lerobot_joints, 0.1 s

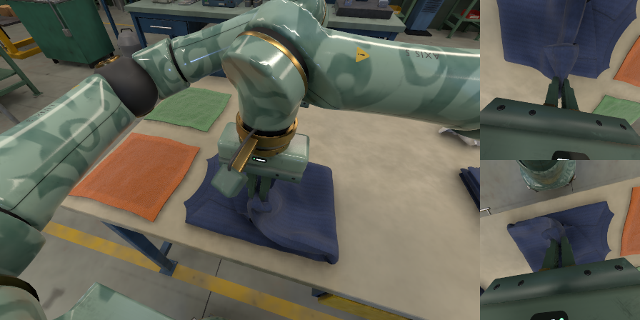R joints 110 3 -82 107 -119 117 62, 363 55 986, 0 0 -100, -6 100 0, 8. L joints 100 15 -71 81 136 -139 -59, 550 63 983, 1 2 -100, -5 100 2, 8. Torso joints 238. Base. Head 19 49. Camera 184 26 1269, 62 21 -75, 32 -95 0
{"right_j1.pos": 110.3, "right_j2.pos": 3.1, "right_j3.pos": -82.4, "right_j4.pos": 106.5, "right_j5.pos": -119.5, "right_j6.pos": 117.5, "right_j7.pos": 61.7, "right_grip.pos": 7, "left_j1.pos": 99.5, "left_j2.pos": 14.9, "left_j3.pos": -71.4, "left_j4.pos": 81.3, "left_j5.pos": 136.4, "left_j6.pos": -138.7, "left_j7.pos": -59.5, "left_grip.pos": 7, "t1.pos": 237.7, "forward.pos": 0.0, "left.pos": 0.0, "turn_left.pos": 0.0, "pan.pos": 18.8, "tilt.pos": 48.7}

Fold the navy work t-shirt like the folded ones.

{"right_j1.pos": 110.2, "right_j2.pos": 3.4, "right_j3.pos": -82.3, "right_j4.pos": 106.8, "right_j5.pos": -119.4, "right_j6.pos": 117.4, "right_j7.pos": 61.6, "right_grip.pos": 6, "left_j1.pos": 99.6, "left_j2.pos": 14.6, "left_j3.pos": -71.5, "left_j4.pos": 80.9, "left_j5.pos": 136.4, "left_j6.pos": -138.7, "left_j7.pos": -59.4, "left_grip.pos": 6, "t1.pos": 237.8, "forward.pos": -1.0, "left.pos": 22.3, "turn_left.pos": 0.0, "pan.pos": 18.8, "tilt.pos": 48.6}
